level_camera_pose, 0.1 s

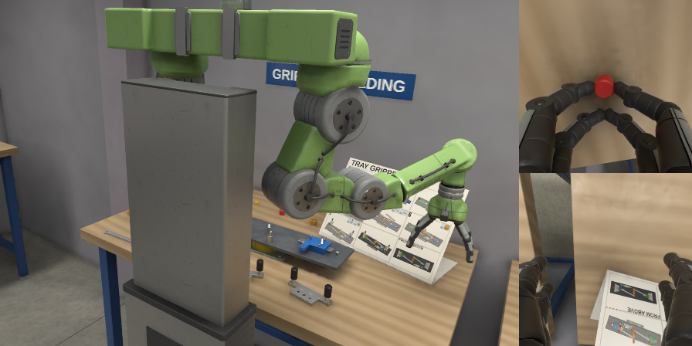R 501 524 993, 0 100 0, -89 0 46, 126, tips 18 -74 147, 18 74 147, -18 74 147, -18 -74 147. L -309 664 1562, 0 100 0, -75 0 -67, 18, tips 19 15 147, 18 -19 147, -18 -7 147, -18 5 147. Base. Camera 1534, 1 32 95, 100 -4 0
R625631498500600500411500546126t500500500i500500500m500500500r500500500 L423666640500600500425500433018t500500500i500500500m500500500r500500500 B500500500

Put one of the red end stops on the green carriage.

L423666640500600500425500433003t500494497i500511496m500511495r500488495
